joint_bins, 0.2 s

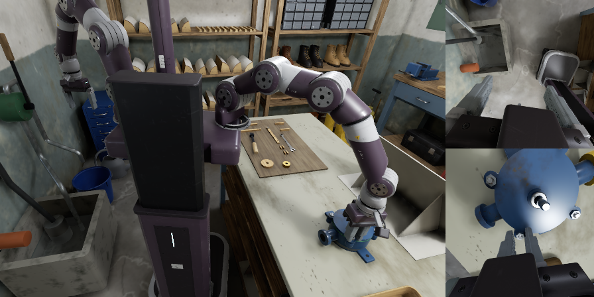R joints 124 56 25 62 0 37 -133, -216 -589 84, 0 0 -100, 15 -99 0, 21. L joints 60 11 31 100 0 39 -60, 237 498 263, 0 0 -100, 0 -100 0, 94. Torso joints 800. Base. Camera -704 -206 716, 82 6 -56, 8 -100 2

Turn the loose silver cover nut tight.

128 129 128 127 128 129 215 0 128 128 128 128 128 128 128 255 128 128 128 128
